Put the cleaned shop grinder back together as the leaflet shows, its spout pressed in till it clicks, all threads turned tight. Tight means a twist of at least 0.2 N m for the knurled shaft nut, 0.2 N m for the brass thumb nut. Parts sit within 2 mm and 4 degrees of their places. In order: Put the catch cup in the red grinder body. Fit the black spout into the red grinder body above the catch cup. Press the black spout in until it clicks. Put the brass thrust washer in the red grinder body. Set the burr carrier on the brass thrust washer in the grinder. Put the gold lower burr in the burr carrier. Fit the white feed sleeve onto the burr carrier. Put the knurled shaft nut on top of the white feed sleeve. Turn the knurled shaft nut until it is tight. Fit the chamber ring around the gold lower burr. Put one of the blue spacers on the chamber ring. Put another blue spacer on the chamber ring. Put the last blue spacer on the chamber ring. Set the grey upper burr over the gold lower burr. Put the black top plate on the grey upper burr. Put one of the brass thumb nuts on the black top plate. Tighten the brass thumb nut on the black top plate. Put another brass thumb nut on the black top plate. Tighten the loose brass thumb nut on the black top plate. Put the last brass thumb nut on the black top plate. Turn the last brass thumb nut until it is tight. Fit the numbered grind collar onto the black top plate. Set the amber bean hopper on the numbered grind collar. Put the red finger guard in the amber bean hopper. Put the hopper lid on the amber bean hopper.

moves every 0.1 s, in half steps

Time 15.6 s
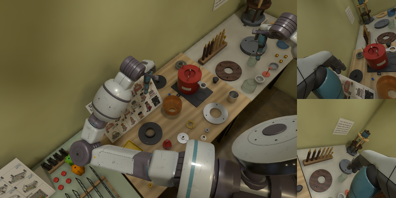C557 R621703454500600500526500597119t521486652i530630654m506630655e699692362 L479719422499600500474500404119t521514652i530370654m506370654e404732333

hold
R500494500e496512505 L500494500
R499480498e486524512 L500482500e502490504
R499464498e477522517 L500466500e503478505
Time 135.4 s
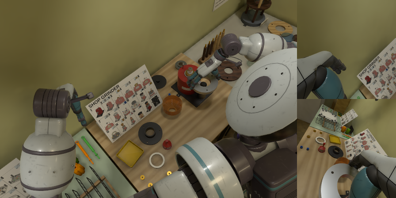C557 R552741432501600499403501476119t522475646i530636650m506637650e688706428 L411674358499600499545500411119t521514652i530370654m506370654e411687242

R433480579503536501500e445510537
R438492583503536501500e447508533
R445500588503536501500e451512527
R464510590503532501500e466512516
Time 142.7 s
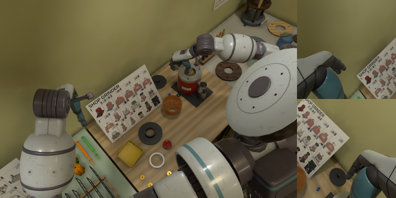C557 R522744458499600501411499545038t522515653i522593655m508555593e657716442 L411674357499600499545500411119t521514652i530370654m506370654e411687242

R470532482502518499500t500510500i500495500
R473538483502518499500t500510500i500495500
R475542484500518500500t500510500
R479546486500518500500t500502499i501494499
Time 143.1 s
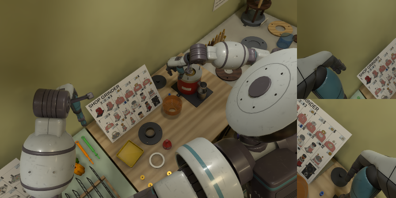C557 R515753454500600500419500559020t522528654i523584655m508555593e649723442 L411674357499600499545500411119t521514652i530370654m506370654e411687242

R483548489500518500500t501513497i502485496m500500497
R485550490502518499500t500502500i500501500m501500500e480526493
R489552492502518499500t500503500i499500500
R491550496500516500500t500509498i501494498m500500498
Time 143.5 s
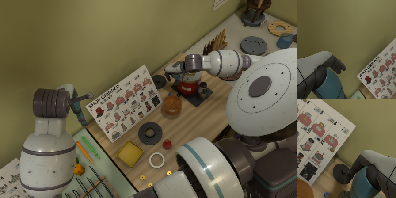C557 R511764452500600501428500569012t522534653i523579654m509555592e644729440 L411674357499600499545500411119t521514652i530370654m506370654e411687242

R493554495500516500500t499499501i499504501m499500501
R495552498502518499500
R495552498500516500500m500500502
R496552500500516500500t500498500e489526488
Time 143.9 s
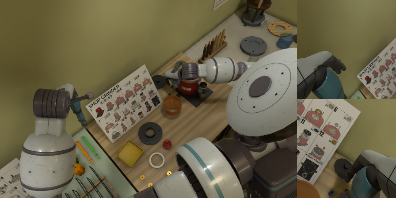C557 R510775452500600500437500578014t521534654i523582655m508555593e641737437 L411674357499600499545500411119t521514652i530370654m506370654e411687242

R498554501502516499500i500501500e490524490
R498546501502514499500
R497538499500512500500
R497522499
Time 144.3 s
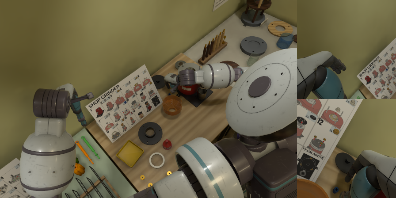C557 R509786452501600500446501584015t521533653i523583655m509555593e639742435 L411674357499600499545500411119t521514652i530370654m506370654e411687242

hold
hold
hold
R496514497501502502500
R490528494
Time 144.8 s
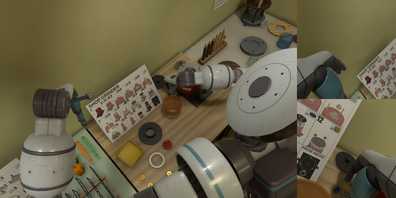C557 R509788452500600500447500585015t521533653i523583655m509555593e639743434 L411674357499600500545500411119t521514652i530370654m506370654e411687242

R490540494
R493542495
R496534497e499508494
R499524498
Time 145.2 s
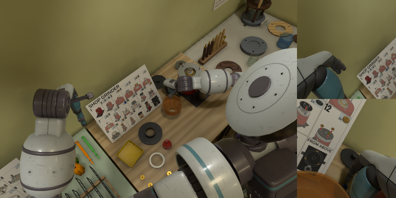C557 R507796451500600500447500585015t521533653i523583655m509555593e637747432 L411674357500600499545500411119t521514652i530370654m506370654e411687242

R501512502
hold
R502508499t500503500i500497500
Rt500504500i500496500
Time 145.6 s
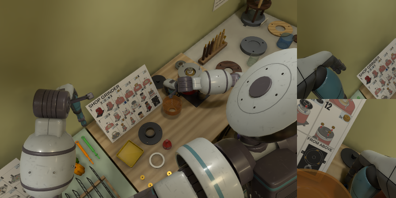C557 R507797451499600501447499585014t521534653i523583655m509555593e638747432 L411674357499600500545500411119t521514652i530370654m506370654e411687242

Ri500495500
Rt501504500i501494500
Rt500504500i501494500
Ri501493499
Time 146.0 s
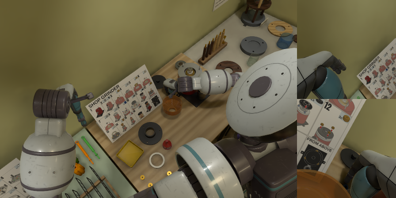C557 R507796451499600501447498585008t521539653i523580656m509555593e638747432 L411674357500600500545500411119t521514652i530370654m506370654e411687242

Rt500503500i501491499
Rt500503500
Rt500504500i501493499
Ri501492499
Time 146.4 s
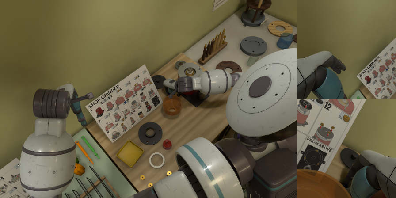C557 R507797451499600501447498585003t522542653i524576656m509555593e638747432 L411674357499600500545500411119t521514652i530370654m506370654e411687242

Rt500501500i501495499
Rt501506498i502489497m500500497
Rt501512496i503484495m500499496
Rt502514495i503483494
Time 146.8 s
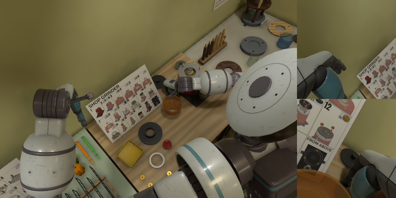C557 R507797451499600501447498585000t522544653i524574656m509554590e638747432 L411674357499600500545500411119t521514652i530370654m506370654e411687242

R503500496t501514495i503482494m500500496
R503486496m500500496
R504462498t501514496m500500496
R508442494500498500500i502484495m500500496
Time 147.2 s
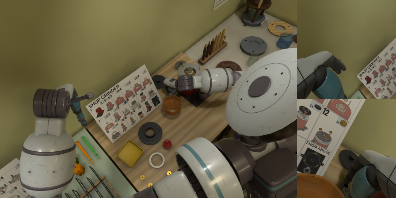C557 R508791450500600501447499585000t522543653i524572655m509554585e638746432 L411674357500600499545500411119t521514652i530370654m506370654e411687242

R514428488500492500500e513466520
R522416486499488498500m500500496e522456524
R527408488499484498500e527452524
R527406488499482498500m500500497e530450522
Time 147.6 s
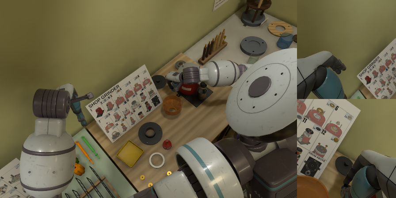C557 R513773447500600501439499579000t522543653i524572655m509554581e642737437 L411674357500600499545500411119t521514652i530370654m506370654e411687242

R531406490497480499500e534448520
R534406495498480501500t502515495m500501498e539446518
R539410502500480500500e544444515
R545412508499478498500
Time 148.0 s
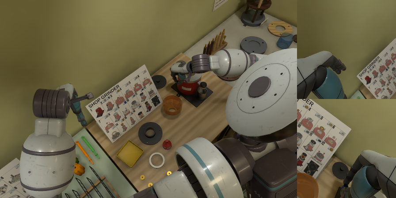C557 R520753446500600501428499569000t522543653i524573655m509555579e651726440 L411674357500600500545500411119t521514652i530370654m506370654e411687242

R551424515497480499500
R561440524497486499500
R559464525498492501500
R549486519500496500500
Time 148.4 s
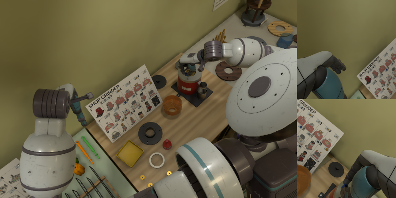C557 R531742450499600501422499562000t522543653i524573655m509555579e664716439 L411674357500600500545500411119t521514652i530370654m506370654e411687242

R531500511
hold
R500502500
hold
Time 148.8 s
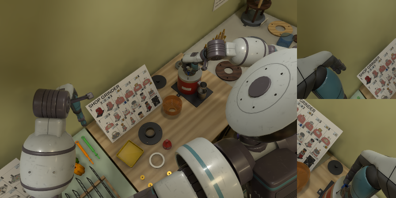C557 R535742451500600501421499562000t522543653i524573655m509555579e669715437 L411674357500600500545500411119t521514652i530370654m506370654e411687242

hold
R503506501502500504500
R504512498504500507500
R504516498504500507500
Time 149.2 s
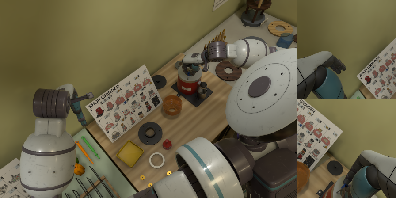C557 R535743451497600502421497562000t522543653i524573655m509555579e670716436 L411674357500600499545500411119t521514652i530370654m506370654e411687242

R502514499504500507500
R502514499
R500516500
R500518500e505500497
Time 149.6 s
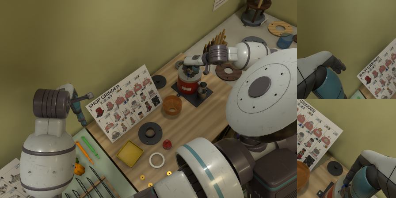C557 R536747451494600504422493562000t522543653i524573655m509555579e673717434 L411674357500600500545500411119t521514652i530370654m506370654e411687242

R500522500
R500522500
R500522500
R499522498
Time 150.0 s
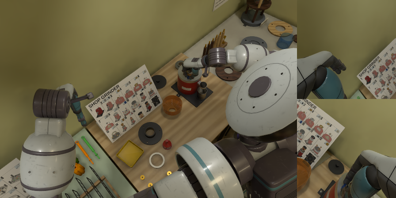C557 R536752451494600504422493562000t522543653i524573655m509555579e673718433 L411674357500600499545500411119t521514652i530370654m506370654e411687242

R499520498
R500512500
hold
hold
